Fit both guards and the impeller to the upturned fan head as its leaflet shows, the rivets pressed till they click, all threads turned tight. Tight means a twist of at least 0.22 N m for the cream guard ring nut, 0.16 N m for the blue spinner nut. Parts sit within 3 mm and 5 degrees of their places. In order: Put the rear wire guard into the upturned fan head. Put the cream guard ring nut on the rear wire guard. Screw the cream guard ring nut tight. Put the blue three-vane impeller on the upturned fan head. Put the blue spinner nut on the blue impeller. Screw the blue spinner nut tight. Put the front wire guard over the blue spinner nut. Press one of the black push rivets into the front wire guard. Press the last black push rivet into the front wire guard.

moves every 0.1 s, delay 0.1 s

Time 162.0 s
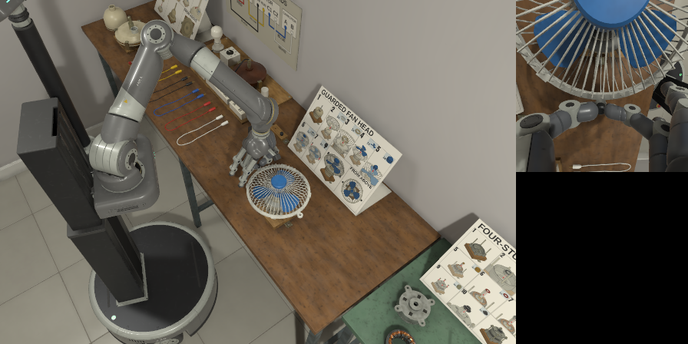C553 R502808485496600497417495444007t500483658i530595676m500513660r470595676e424707535

Rt500502499m500496498
Rt500499500m500501500
R499498500t500497500m500502500
R499493500t500496500m500504500
R500487500t500494500i500506497m500507500r500505497
R501482502i500516491m500507500r500517491
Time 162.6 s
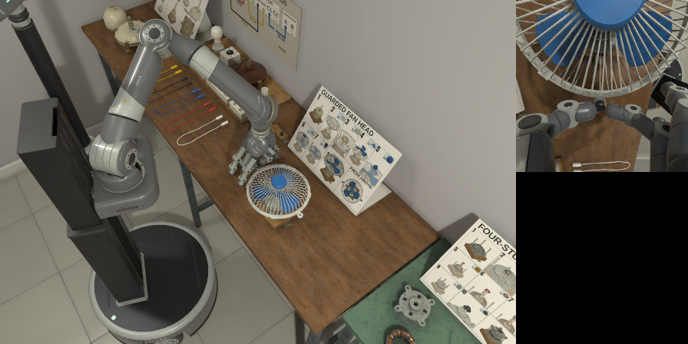C553 R501804485496600497417495444015t500479658i530596676m500517660r470595676e422706534

R502479505i500520488r500520488e494495499
R507482518i500519487m500502500r500516490
R512486531i500514490r500512491
R515491541r500509494
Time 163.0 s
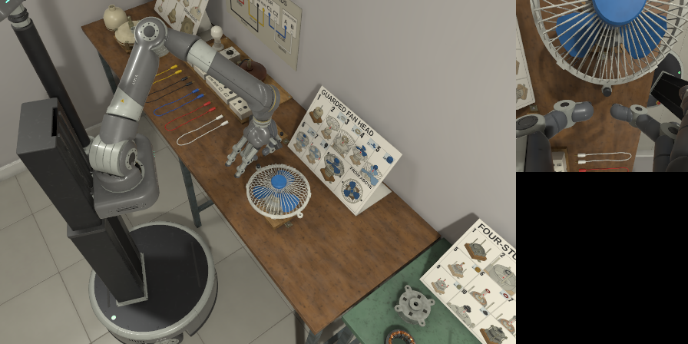C553 R504796493496600497417495444022t500476658i530619662m500521660r470617663e419705535

R517495548i500505496r500507495
R518497551500499500500t500501500i500503498r500504497
R519498551
R519501550i500501499r500501499
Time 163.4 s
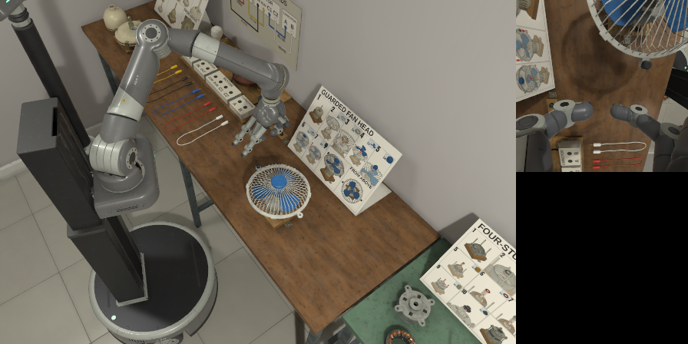C553 R512795515496600496418494443022t500476658i530625657m500521660r470624658e420711538

R519503550
R518507551
R518512549
R517520545r500502498
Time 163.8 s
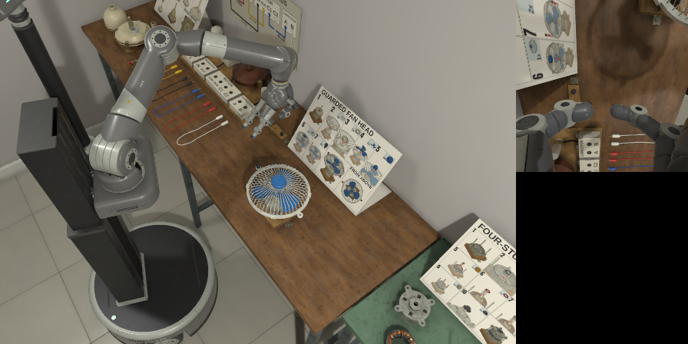C553 R520798537495600496418494443022t500477658i530624657m500521660r470623658e425719541

R516527540
R512536532
R510541523e511531505
R506544514e507531506
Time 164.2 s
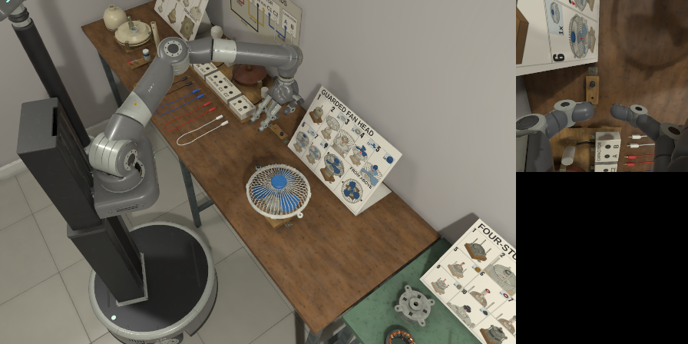C553 R526812552495600496418494443022t500477658i530625657m500521660r470623659e432733542

R503542506e504525505
R501531501e500517504
R501519499501499499500
R500509499
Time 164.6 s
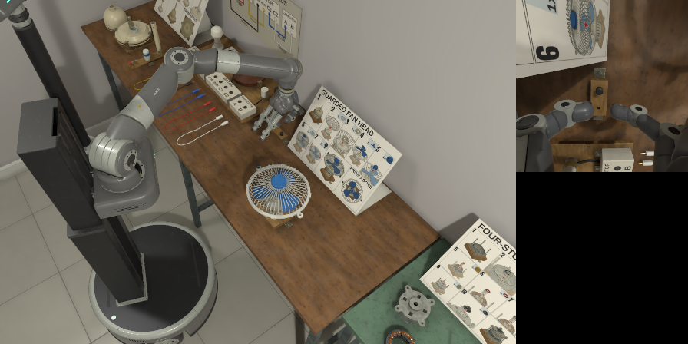C553 R527826554496600497418494443022t500477658i530625657m500521660r470623659e433741544

hold
hold
hold
R501507500
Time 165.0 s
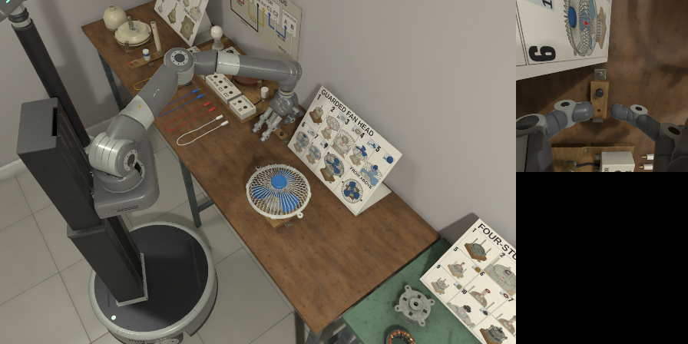C553 R527827554496600497418495443022t500477658i530625657m500521660r470623659e433741544

R501515500
R500522500
R500523500
R500519499
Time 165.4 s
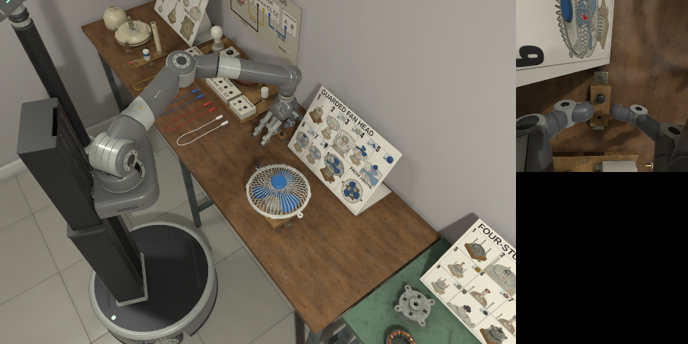C553 R527836554496600497418495443022t500477658i530625657m500521660r470623659e434746544

R500513500
R500509500
R500507499
hold
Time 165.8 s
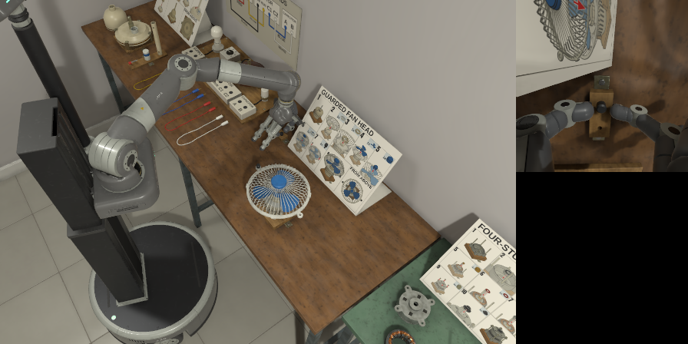C553 R527841554496600497418495443022t500477658i530625657m500521660r470623659e434748544

hold
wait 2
Rt500505500m500495500r500502498
R500500500
Rm500495500
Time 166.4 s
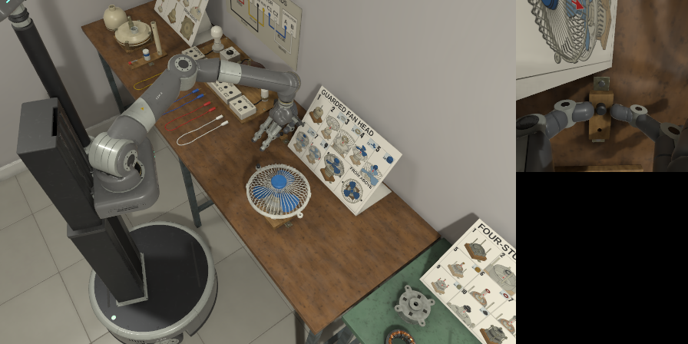C553 R527841554496600497418495443017t500479658i530625657m500519660r470622659e434748544

Rt500504500m500495500
Rt500500499m500498500
R500500500t500501498i500498502m500495497r500501499
Rt500504497i500493506m500490494r500498502
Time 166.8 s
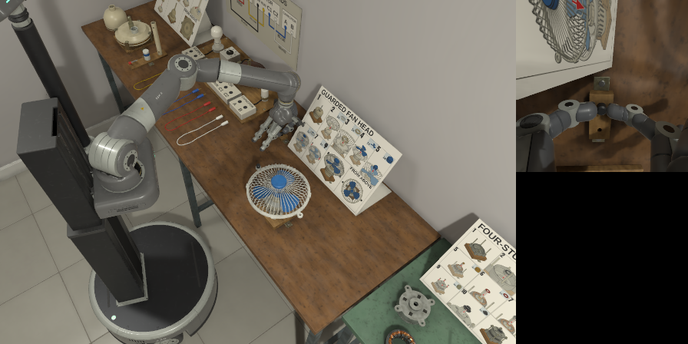C553 R527841554496600497418495443012t500481658i530624657m500516661r470622659e434749544

Rt500507496i500493506m500486492r500494505
R500499500i500492506m500488493r500492506
R500498500t500509496i500492506m500488494r500492506
R500496500i500492506r500494504
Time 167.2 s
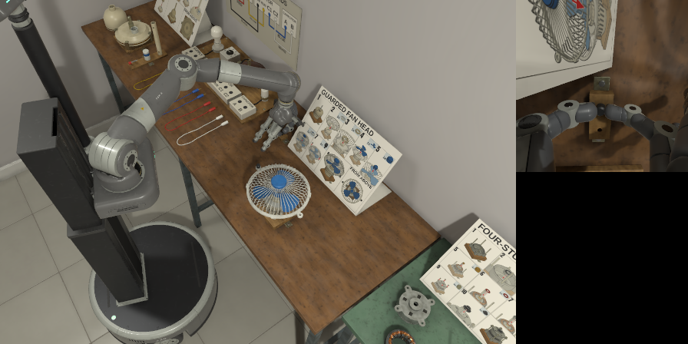C553 R527841554496600497418495443009t500481657i530616664m500513659r470613667e434748544

R500495500i500492505r500498501
R500495500i500492505m500487494
R500495499i500492505r500503498
R500494499i500492505m500487493
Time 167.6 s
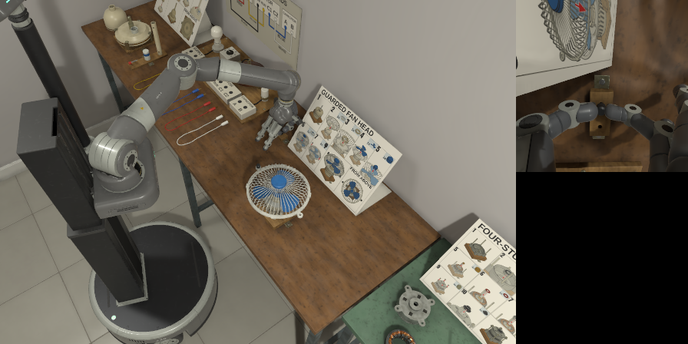C553 R527839554496600497418495443008t500482657i530606671m500514660r470604673e434747544

R500493500i500493504r500504497
R500487500
R500477500
R500464500e496484499
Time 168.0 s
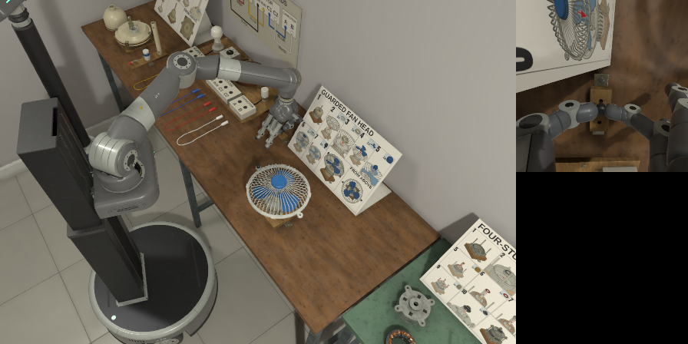C553 R527834554496600497418495443008t500482657i530599675m500514660r470603674e434743544

R499454500
R500448500
R500447499
R501449496
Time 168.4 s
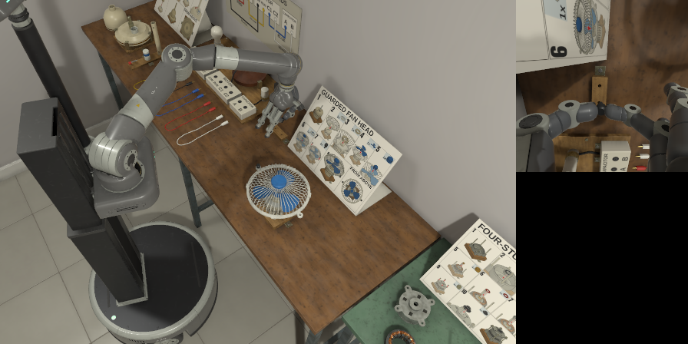C553 R527813554497600497418496443008t500482657i530598675m500514660r470602674e432732542

R501452491
R502458483
R503466475
R503476468
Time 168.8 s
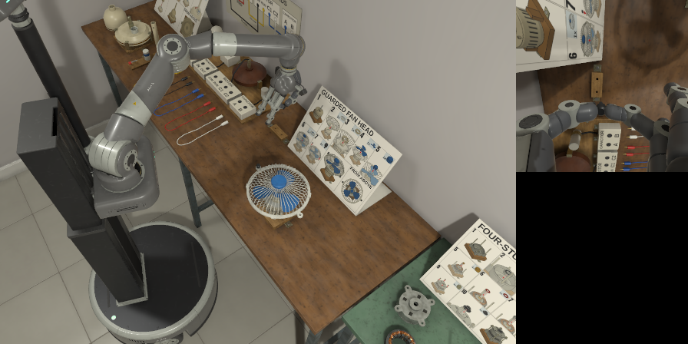C553 R527793548496600497418496443008t500482657i530598675m500514660r470602674e432721538

R504485459e503487492
R504492452
R505497449
R505499448
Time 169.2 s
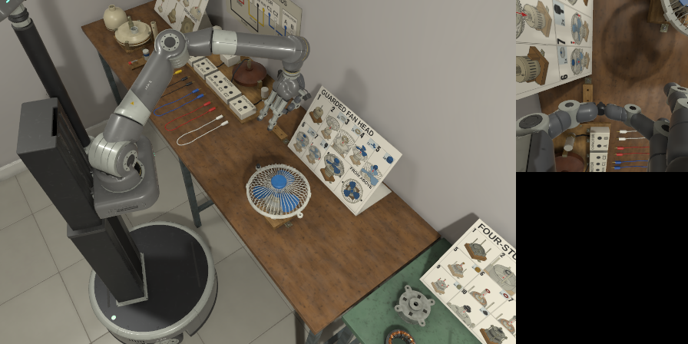C553 R529787529496600497418495443008t500482657i530598675m500514660r470602674e433714534

R505500448
R504500447499501500500
R504500447
R504500448
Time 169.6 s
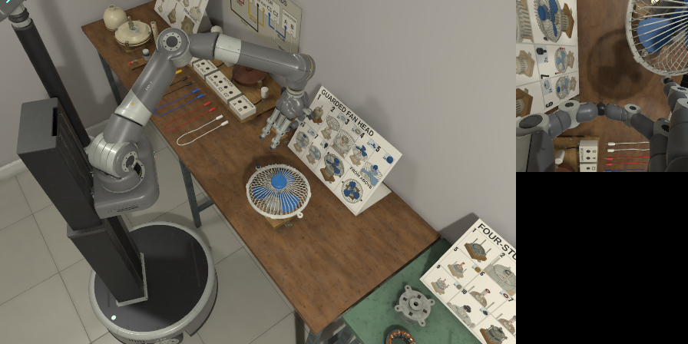C553 R531787506496600497418495443008t500482657i530598675m500514660r470602674e438710528

R505499448e516496485
R505499447
R505500447
R505500448
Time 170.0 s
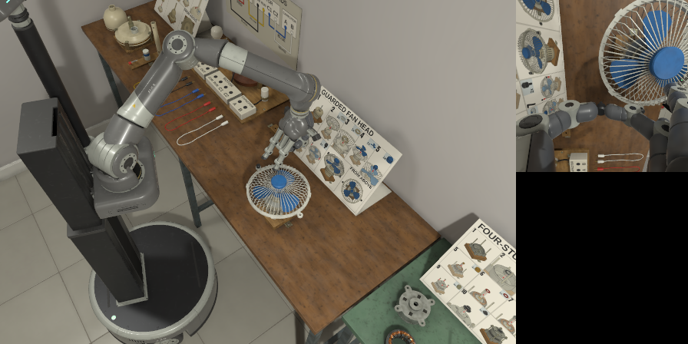C553 R533787483496600497418495443008t500482657i530598675m500514660r470602674e445707520

R505500448
R504500448
R504500448
R505500448500501500500
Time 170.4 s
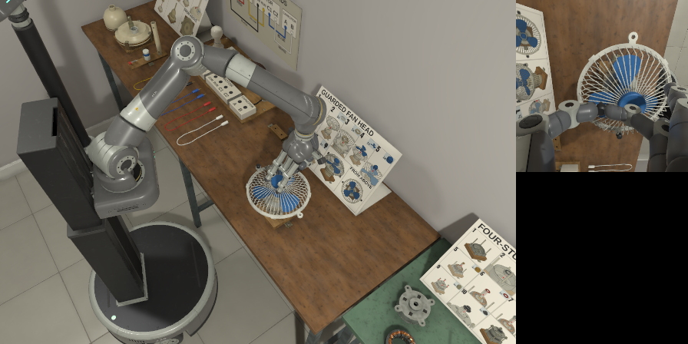C553 R535787459496600497418495443008t500482657i530598675m500514660r470602674e454706509

R505503449e520504475
R504507456
R502511468
R501517480
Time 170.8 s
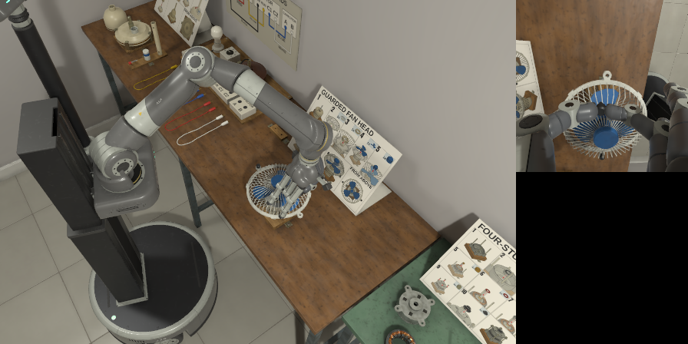C553 R537789439495600497417495444008t500482657i530598675m500514660r470602674e462708498

R501524491
R500524497
R500518500
R500511500
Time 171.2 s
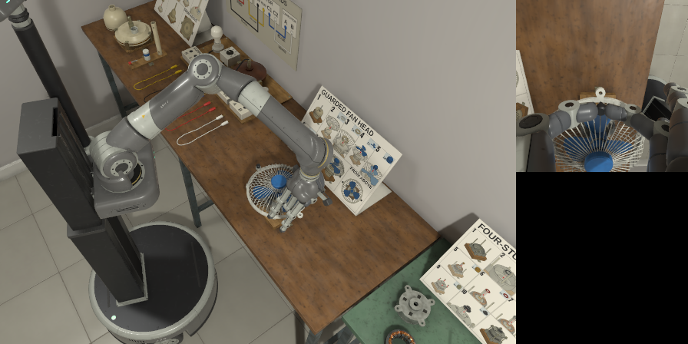C553 R537799435495600497418495444008t500482657i530598675m500514660r470602674e465712498

hold
hold
hold
R500506500
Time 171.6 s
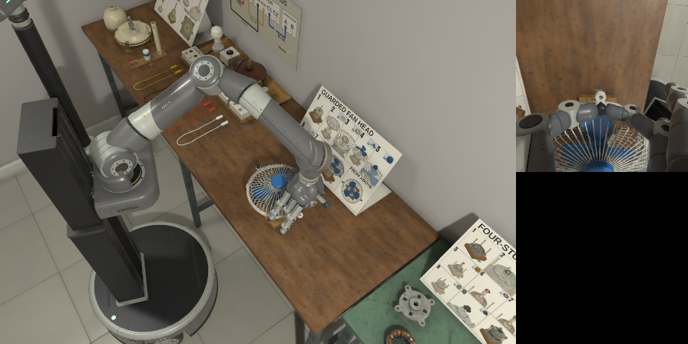C553 R537801435496600497417495444008t500482657i530598675m500514660r470602674e465712498

R500513499
R500513498
R500509499
R499507500
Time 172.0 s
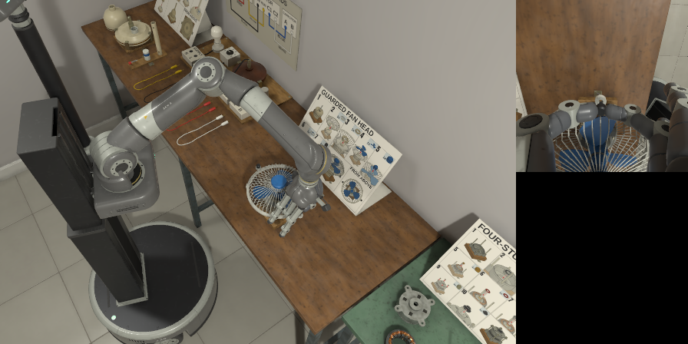C553 R537806434496600497417495444008t500482657i530598675m500514660r470602674e466715498

R500507500
hold
Rt500506497i500498501m500492496
Rt500504498m500495498r500506497
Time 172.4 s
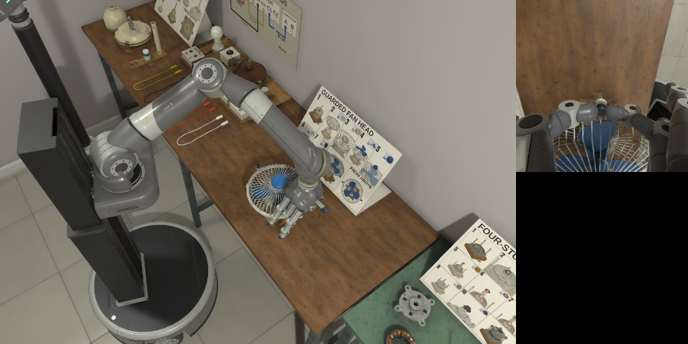C553 R537808434496600497417495444008t500482657i530598675m500514659r470602674e467715499

hold
R500501500i500499500
R500502500r500500499
R500504500i500499500r500497502
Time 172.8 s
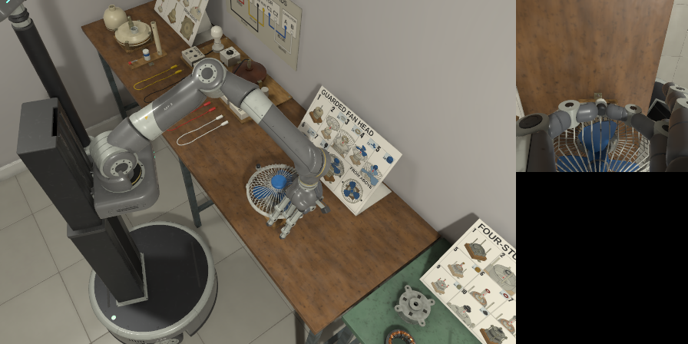C553 R537808434496600497417495444009t500482657i530596676m500514660r470607671e467716499

R500505500i500498500r500495503
R500506500i500499500m500493497r500495503
R500508500t500504498m500492496r500499501
R499508500t500505498m500490496r500499500
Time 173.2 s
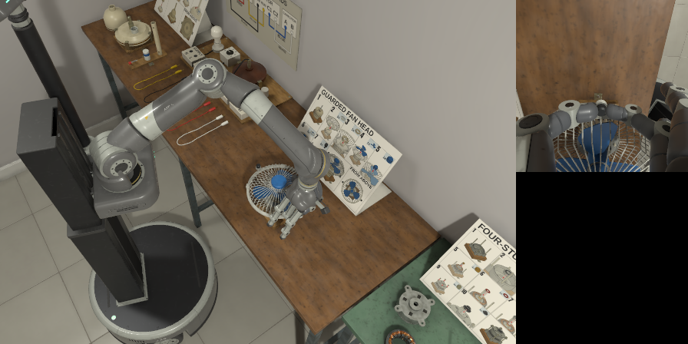C553 R537809434496600497417495444009t500482656i530594676m500514659r470602674e467716499

R499504500t500506498m500489496r500501499
R500499500t500507498m500488495r500502498
R500496500t500508497m500487494r500499500
R500494500r500497502
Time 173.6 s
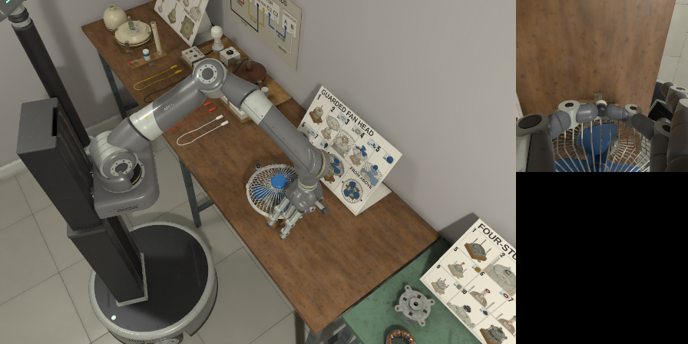C553 R537809434496600497417495444008t500482657i530594676m500514660r470603673e467716499

Rt500508496m500486493r500495502
Rt500509496m500486493
hold
Rr500497501
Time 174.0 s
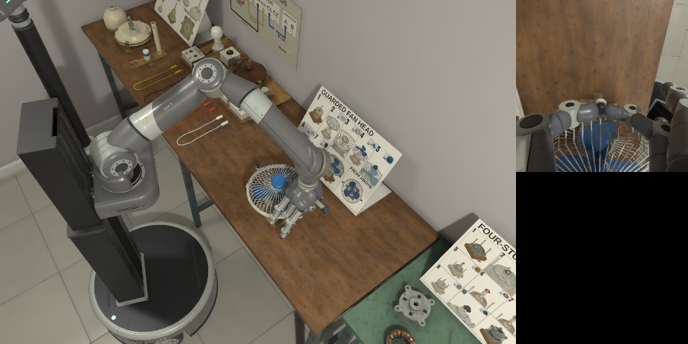C553 R537808434496600497417495444007t500483658i530595676m500513660r470596676e467715499

Rt500511493i500501500m500483490r500498501
R500501500t500515491m500477485
R500503500t500516490m500476484
R499506500m500475484
R499508500i500499500e502507503
R499510500r500499500
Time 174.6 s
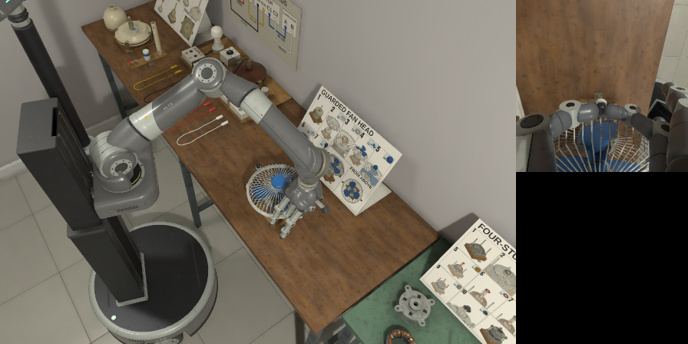C553 R537808434496600497417495444007t500483658i530595676m500514660r470595676e467716499

R499513500
R499515500
R499516500
R499513500
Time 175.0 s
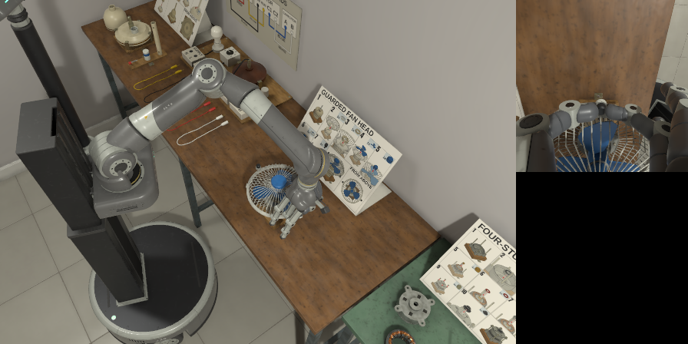C553 R537808434497600497417496444008t500483656i530594676m500514659r470594676e467716499

R499509500
R499506500
R499503500
R499500500
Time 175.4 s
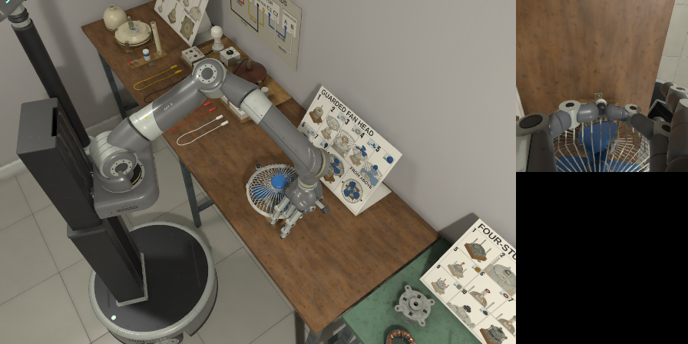C553 R537808434496600497417495444008t500483657i530594676m500514660r470594676e467716499

R499498500
hold
R500499500
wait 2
Rt500509495m500486492
Rt500499500m500499500
Rt500498500m500501500
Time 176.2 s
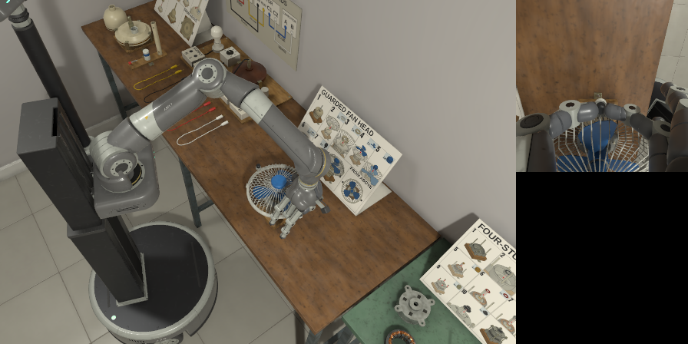C553 R537808434496600497417495444007t500483658i530594676m500513661r470594676e467716499

R500499500t500497500m500503500
R500496500t500496500m500505500
R500490500t500492500i500509496m500509500r500509496
R499478500t500486500i500519490m500515500r500516491
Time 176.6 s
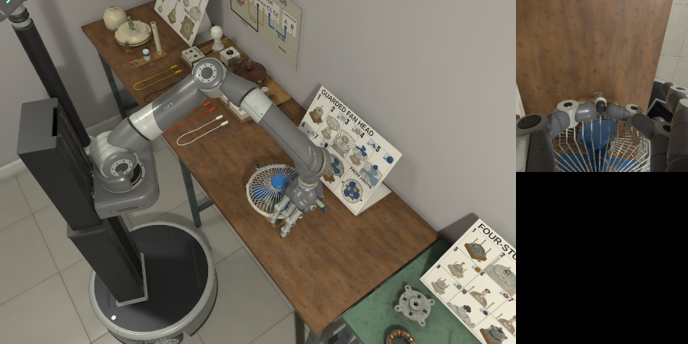C553 R537805434496600497417495444017t500478658i530597675m500518661r470596675e466715499

R499468499t500489499i500520488m500513499r500517491
R498461495501500499500i500516489m500508499r500516490
R497458490t500497500i500512491r500513491
R495457484501500499500i500509493r500511492
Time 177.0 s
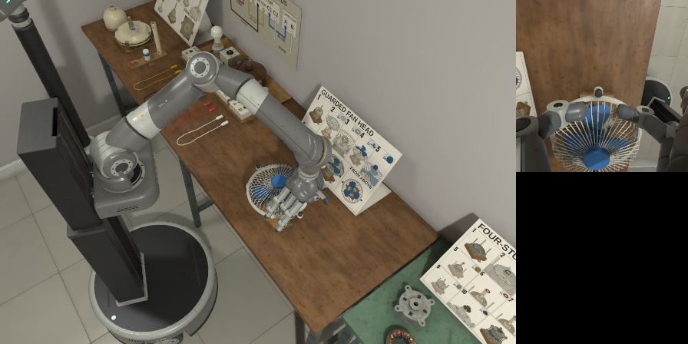C553 R536789432497600497417496444039t500468657i530619662m500530660r470617663e462706496

R494459481502499498500r500507494
R494464481502500498500i500502498
R494471483r500502498e496488487
R496480488i500501499r500504496e499494491
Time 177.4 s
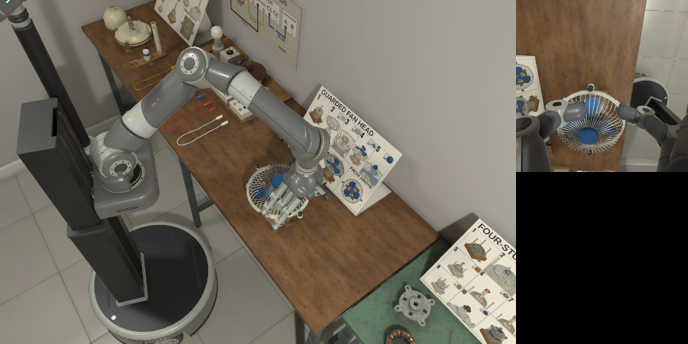C553 R533773424500600499417500444040t500467658i530624658m500531660r470621660e459698489

R499488493e499496494
R499495497e500498497
Rr500503497e500500499
hold
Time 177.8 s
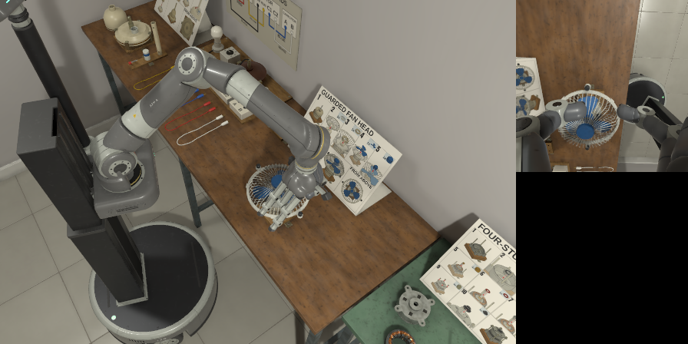C553 R533769422500600499417499444040t500467658i530625657m500531660r470621660e459697488

hold
Rr500503497
hold
hold
